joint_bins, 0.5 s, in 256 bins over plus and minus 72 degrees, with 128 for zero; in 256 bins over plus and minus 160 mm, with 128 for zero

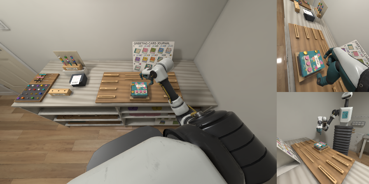R joints 9 27 122 36 -90 -2, 448 -280 211, 0 1 -100, 94 35 0, 39, tips 15 10 116, 15 85 117, 6 44 74, -10 40 66, -22 39 59. Torso joints 441. Base. Head -25 55. Camera 57 -35 733, 52 -24 -82, -42 -91 0

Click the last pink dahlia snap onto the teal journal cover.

done
